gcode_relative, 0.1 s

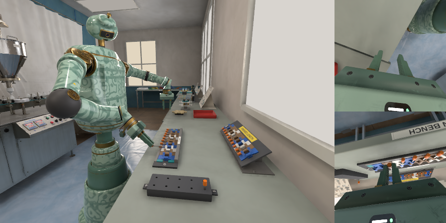R 373 -221 51, 71 -1 -71, -1 100 -3, 10. L 376 340 119, -1 0 -100, -98 -21 0, 42. Base. Camera 555 -914 365, -14 97 -21, 99 14 -2

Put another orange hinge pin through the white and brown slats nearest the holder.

T1 G91 G1 X1.0 Y0.4 Z-5.3 A0.1 B0.1 C0.1 S0.0
